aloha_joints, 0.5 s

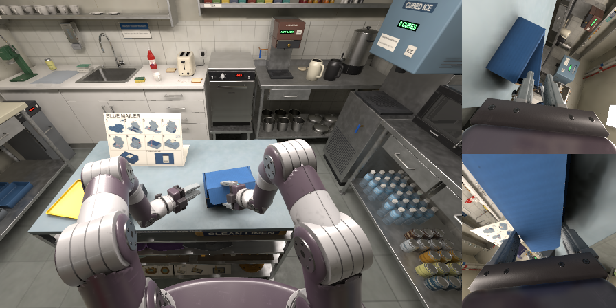R joints -16 32 30 110 -32 -45 -61, 488 26 987, 56 56 -61, -68 -11 -72, 81. L joints 22 34 47 96 -67 -73 -74, 497 152 1006, 69 -67 -26, 34 -2 94, 24. Torso joints 785. Base. Head 0 43. Camera 24 2 1666, 73 0 -69, 0 -100 0
[0.377, 0.586, 0.812, 1.674, -1.166, -1.276, -1.284, 0.25, -0.284, 0.562, 0.516, 1.917, -0.566, -0.788, -1.060, 0.87, 0.785, 0.000, 0.000, 0.000, 0.000, 0.758]

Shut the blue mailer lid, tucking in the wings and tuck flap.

[0.375, 0.588, 0.811, 1.674, -1.166, -1.277, -1.282, 0.29, -0.290, 0.660, 0.569, 1.854, -0.518, -0.858, -1.120, 0.86, 0.785, 0.000, 0.000, 0.000, 0.000, 0.758]
